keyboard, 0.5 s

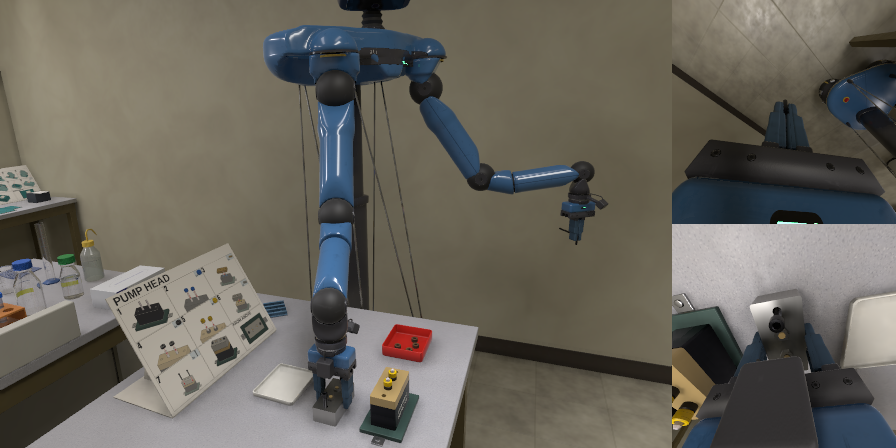R -32 632 852, 0 100 0, -92 0 40, 54. L 808 482 1470, 0 100 0, -98 0 -18, 5. Base. Camera 659, -1 26 96, 100 4 0

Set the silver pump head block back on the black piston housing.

R> d1 r39 s1 x14 L> x5
